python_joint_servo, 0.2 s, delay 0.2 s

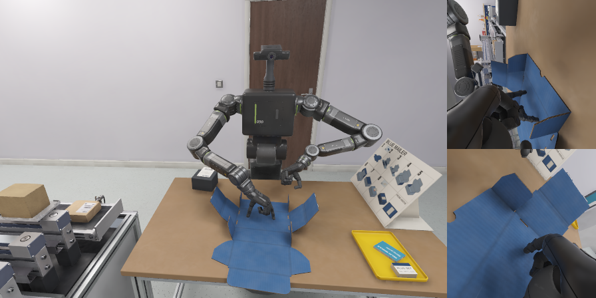R joints 54 26 -76 83 78 -48 -46, 463 -11 13, 16 1 -99, 2 100 1, 71, tips 15 -13 123, 16 104 124, 6 44 74, -10 40 66, -22 39 60. L joints 41 63 -86 135 -4 -35 -1, 338 118 90, 75 -1 -66, 1 100 0, 8, tips 16 -17 107, 20 -38 69, 6 -44 74, -10 -41 66, -21 -39 60. Torso joints 349. Base. Camera 1407 0 727, -91 -17 -37, -17 98 -3
right.servo_j([0.951, 0.457, -1.331, 1.441, 1.358, -0.839, -0.800])
right.gripper.move(0.071)
right.move_thumb(0.015, -0.013, 0.123)
right.move_index(0.016, 0.104, 0.124)
right.move_middle(0.006, 0.044, 0.074)
right.move_ring(-0.010, 0.040, 0.066)
right.move_little(-0.022, 0.039, 0.060)
left.servo_j([0.719, 1.100, -1.506, 2.364, -0.070, -0.604, -0.016])
left.gripper.move(0.008)
left.move_thumb(0.016, -0.017, 0.107)
left.move_index(0.020, -0.038, 0.069)
left.move_middle(0.006, -0.044, 0.074)
left.move_ring(-0.010, -0.041, 0.066)
left.move_little(-0.021, -0.039, 0.060)
torso.move(0.349)
base.move(0.000, 0.000, 0.000)

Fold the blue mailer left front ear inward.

right.servo_j([0.937, 0.453, -1.338, 1.419, 1.364, -0.835, -0.822])
right.gripper.move(0.056)
right.move_thumb(0.017, -0.002, 0.126)
right.move_index(0.017, 0.091, 0.127)
right.move_little(-0.021, 0.039, 0.059)
left.servo_j([0.722, 1.090, -1.506, 2.349, -0.065, -0.598, -0.019])
left.gripper.move(0.005)
left.move_thumb(0.017, -0.022, 0.107)
left.move_index(0.022, -0.041, 0.095)
left.move_middle(0.006, -0.044, 0.073)
left.move_ring(-0.010, -0.040, 0.065)
left.move_little(-0.021, -0.039, 0.059)
